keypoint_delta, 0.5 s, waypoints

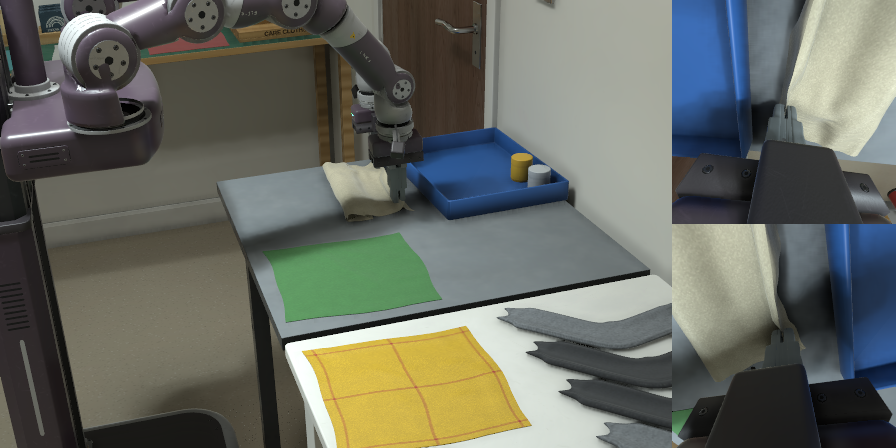R 84 740 1658, 2 100 4, 98 -3 19, 2. L 56 740 1832, 4 100 -3, -98 3 -18, 2. Base. Camera 766, -2 43 90, 100 5 0

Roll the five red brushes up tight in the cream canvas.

R494508498504500501496500499 L495506498502500501494500499 B501500500
